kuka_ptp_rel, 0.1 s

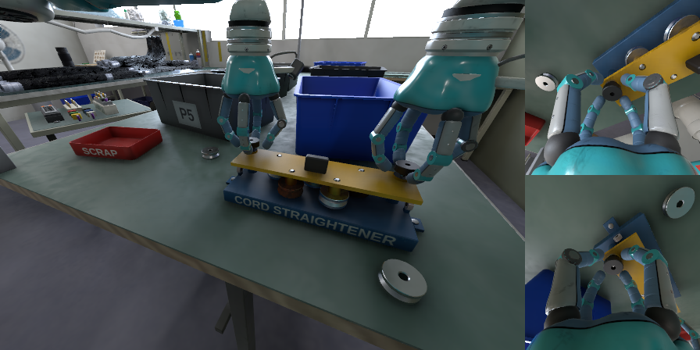R joints 86 34 -76 96 87 -86 -20, 445 -64 83, 1 1 -100, -15 99 0, 36, tips 0 -25 123, 25 0 123, 0 25 123, -25 0 123. L joints 75 48 -66 106 -96 91 -8, 445 165 82, -1 1 -100, 18 -98 -1, 36, tips 0 25 123, 25 0 123, 0 -25 123, -25 0 122. Torso joints 361. Base. Head 22 32. Camera 161 33 212, 78 31 -54, 37 -93 0

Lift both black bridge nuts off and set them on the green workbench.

R: PTP_REL {A1 -0.37, A2 0.07, A3 0.36, A4 -0.06, A5 -0.19, A6 0.10, A7 11.37}
R: GRIP(36.4)
L: PTP_REL {A1 0.13, A2 0.26, A3 -0.17, A4 0.13, A5 0.32, A6 -0.53, A7 -11.18}
